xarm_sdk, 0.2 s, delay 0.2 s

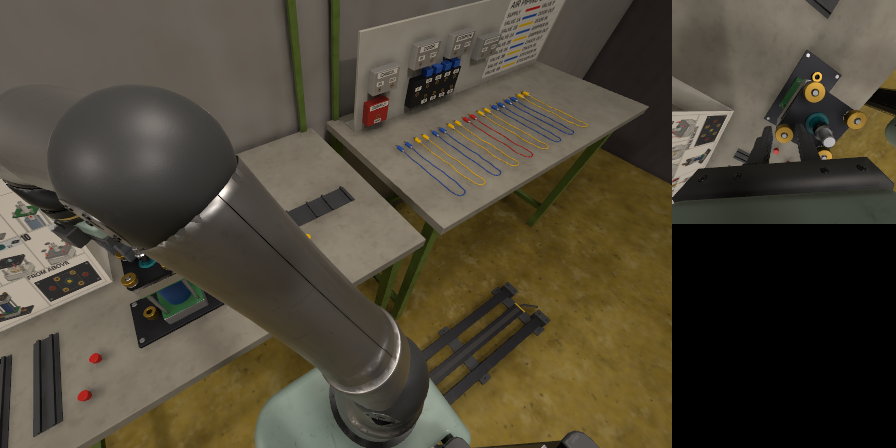R 481 295 203, 0 0 -100, -79 -62 0, 32. Base. Camera -3 110 678, 53 -33 -78, -53 -85 0
arm.set_servo_cartesian([480.8, 295.4, 203.5, -179.7, 0.0, -51.7])
arm.set_gripper_position(249)
base.move(0.0, 0.0, 0.0)

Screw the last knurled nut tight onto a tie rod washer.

arm.set_servo_cartesian([480.7, 295.5, 203.7, -179.7, 0.0, -1.4])
base.move(0.0, 0.1, 0.0)
